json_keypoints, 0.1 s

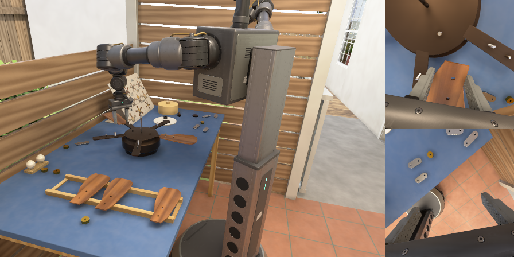R 383 -450 1074, 0 0 -100, 0 -100 0, 110. L 594 211 907, -1 0 -100, 18 98 0, 53. Base. Camera -540 973 1436, 59 -71 -39, -75 -65 6
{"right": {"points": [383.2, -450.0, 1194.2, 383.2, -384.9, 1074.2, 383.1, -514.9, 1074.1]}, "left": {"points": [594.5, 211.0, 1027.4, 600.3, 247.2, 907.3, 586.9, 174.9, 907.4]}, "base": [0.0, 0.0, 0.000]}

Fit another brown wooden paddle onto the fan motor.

{"right": {"points": [382.6, -448.9, 1194.9, 382.6, -383.8, 1075.0, 382.6, -513.8, 1074.9]}, "left": {"points": [597.8, 201.2, 1028.4, 603.3, 232.0, 908.4, 593.3, 170.4, 908.4]}, "base": [0.1, 0.0, 0.000]}
